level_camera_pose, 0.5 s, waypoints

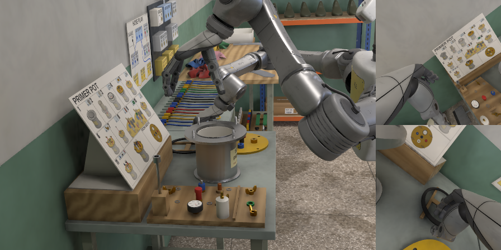R 27 661 1654, 0 100 1, -99 0 16, 26, tips 15 29 134, 25 72 136, 7 72 135, -11 43 71. L 1 299 1093, 0 100 0, 99 0 -17, 104, tips 9 10 133, 25 -112 135, 6 -113 135, -11 -113 131. Base. Camera 687, -2 34 94, 100 6 0
R507665663500600501401500516026t500500500i500500500m500500500r500500500 L500575523500600500599500483104t500500500i500500500m500500500r500500500 B500500500

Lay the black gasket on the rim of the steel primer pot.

R507667664500600501401500516025t500501500i500497500m500499500
